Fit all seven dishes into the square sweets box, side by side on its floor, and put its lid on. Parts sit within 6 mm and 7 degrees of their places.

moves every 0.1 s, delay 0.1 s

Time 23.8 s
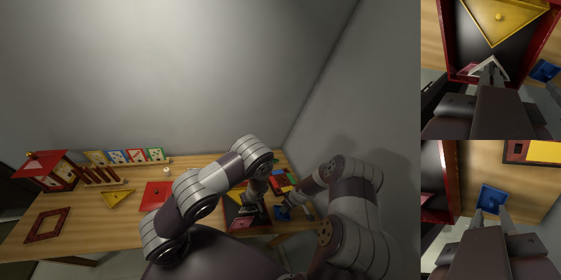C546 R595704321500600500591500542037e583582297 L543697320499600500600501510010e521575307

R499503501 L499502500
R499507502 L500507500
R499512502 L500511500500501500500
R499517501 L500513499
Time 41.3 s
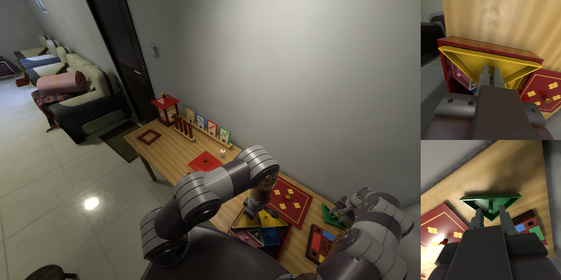C546 R662712315500600500550500414037e616614282 L545705313499600500566501575011e525581303

R499511500 L498516499
R499507500 L498516500
R499503499 L499514500
R499500499500500499472 L499512499
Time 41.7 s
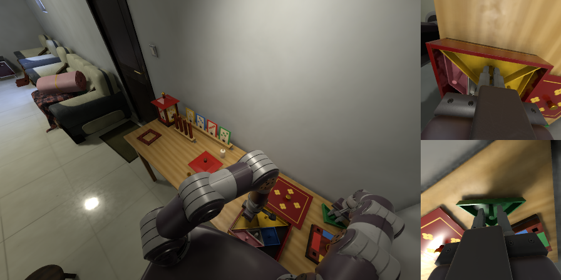C546 R662717315500600500550500414028e616620282 L545712313500600500566501575011e527587304

L499508499
R498499499500500500500 L499505499
L500502500
hold
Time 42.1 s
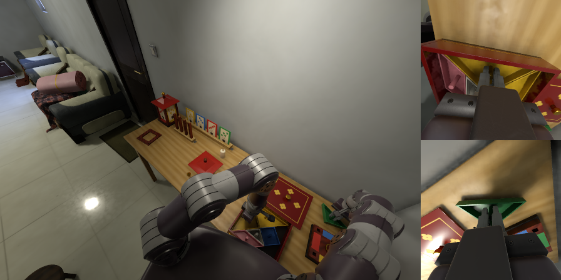C546 R662717315500600500550500414011e616620282 L545716313500600500566500575011e528591305

hold
L499501500500500500510
L499501500500500500508
L499500500
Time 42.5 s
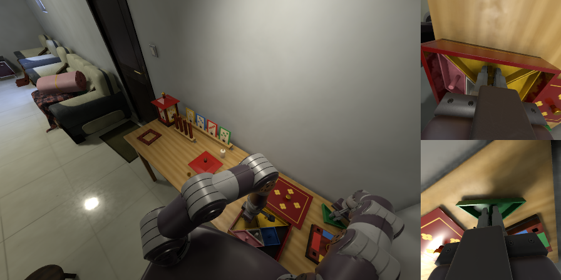C546 R662717315500600500550500414011e616620282 L545716313500600500566501575020e529591305

hold
R499497500 L499498499
R499489500 L499495499
R498478500 L499489500
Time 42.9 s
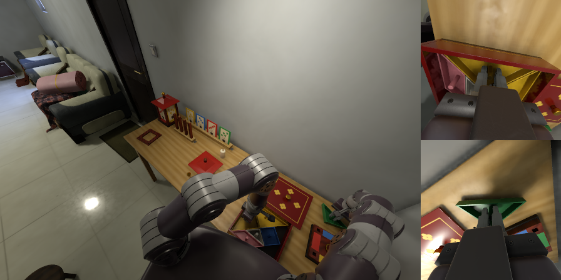C546 R662717315500600500550500414011e616620282 L545716313500600500566501575019e528591305

R493464499500498500500 L498482500
R486455498500495500500 L496478501
R468458498500489500500 L486481508500502500500
R450468498499484501500 L475488517500505500500
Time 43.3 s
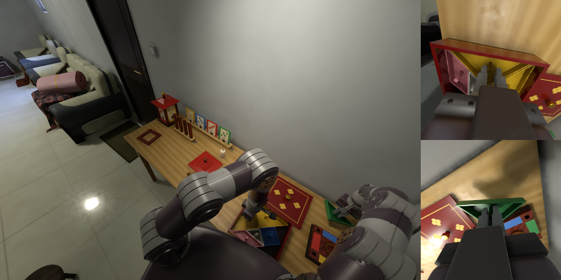C546 R658702315501600500555500417011e614604282 L544708314500600500566500575019e526585304

R440480498499480501500 L465494525500508500500
R436490498499477501500 L458498529500510500506
R435496497499475501500 L456500531500513500500
R434498497500473501500 L455500531501515500505
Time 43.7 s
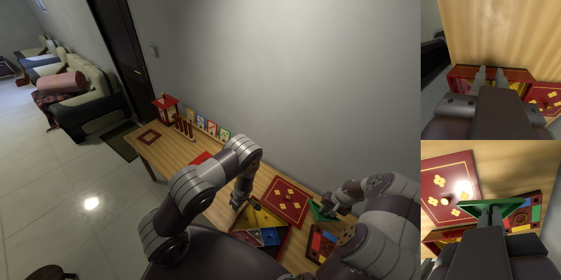C546 R633695314501600500578499438011e603584284 L529706325500600499576500565025e518581314

R434499497500471501500 L454500531501515501500
R434499497499470501500 L454500532500516501505
R435499498499469501500 L454500532500517500500
R435499498500469501500 L454499532500517500500
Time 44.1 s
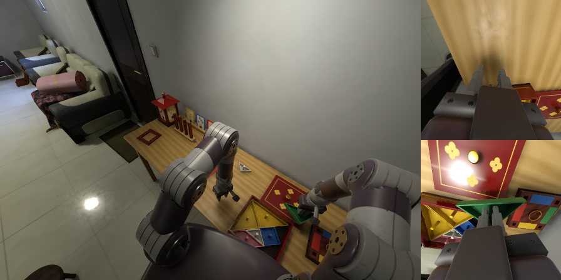C546 R605695314501600500597499477011e589575288 L510706339500600499589500546035e504580327

R435499497500469501500 L454499532500517500500
R435499496499469501500 L454500532501517500500
R435499497499470501500 L454500531501517501500
R435499498500471501500 L455500531501516501503
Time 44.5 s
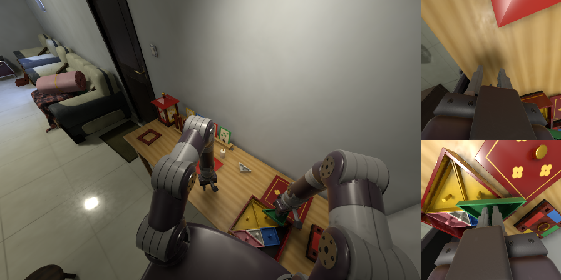C546 R577695313502600500597498523011e572571292 L490706352501600499598499522035e487581337

R436500497500472502500 L457500530500514501500
R436501497500474502500 L460499528500512501500
R437501498500477501500 L465499524501510501500
R440500497500479501500 L470499521501508501500
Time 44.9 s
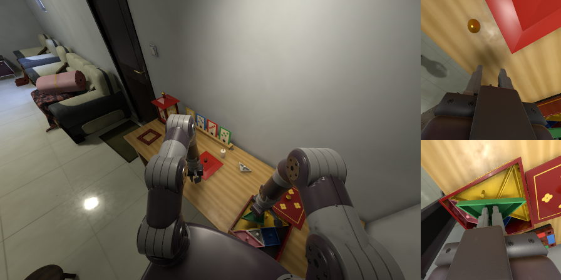C546 R550695312501600500580499560011e553570294 L473706365501600499600499502038e472583343

R448501497500483501500 L475499517501506501500
R458502498499488501500 L480499514501504501500
R470502499500492501500 L486499511500503501500
R480502499500495501500 L490499508500502500500
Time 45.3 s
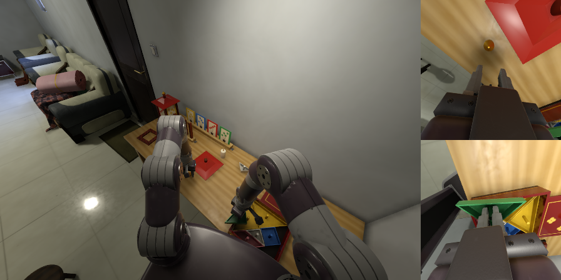C546 R529696311501600500565500576011e536571293 L463706373500600499600500493038e464585345

R489501499 L495499503
L498499500
hold
hold
